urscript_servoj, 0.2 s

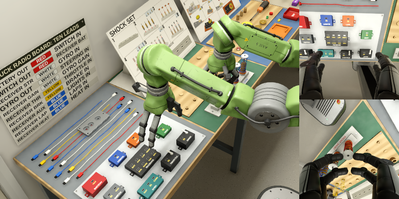R joints -32 -3 36 82 109 149 102, 452 -10 99, 11 -12 -99, 71 71 0, 20, tips 19 -20 131, 18 16 131, -18 11 128, -18 -10 128. L joints 16 -17 74 57 119 149 -167, 472 312 152, 0 0 -100, 0 -100 0, 126, tips 18 74 147, 18 -74 147, -18 -74 147, -18 74 147. Torso joints 809. Base. Camera 34 832 910, 49 -54 -69, -79 -61 -8
servoj([-0.5643, -0.0526, 0.6328, 1.4308, 1.9049, 2.5945, 1.7876]) # right
rq_move(215) # right
set_thumb([0.019, -0.020, 0.131]) # right
set_index([0.018, 0.016, 0.131]) # right
set_middle([-0.018, 0.011, 0.128]) # right
set_ring([-0.018, -0.010, 0.128]) # right
servoj([0.2831, -0.2959, 1.2870, 0.9881, 2.0738, 2.6066, -2.9227]) # left
rq_move(0) # left
set_thumb([0.018, 0.074, 0.147]) # left
set_index([0.018, -0.074, 0.147]) # left
set_middle([-0.018, -0.074, 0.147]) # left
set_ring([-0.018, 0.074, 0.147]) # left
set_torso([0.809])
set_base([0.000, 0.000, 0.0000])

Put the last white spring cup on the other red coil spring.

servoj([-0.5629, -0.0413, 0.5961, 1.4419, 1.9368, 2.5580, 1.8191]) # right
rq_move(245) # right
set_thumb([0.019, -0.016, 0.129]) # right
set_index([0.018, 0.011, 0.129]) # right
set_middle([-0.018, 0.012, 0.128]) # right
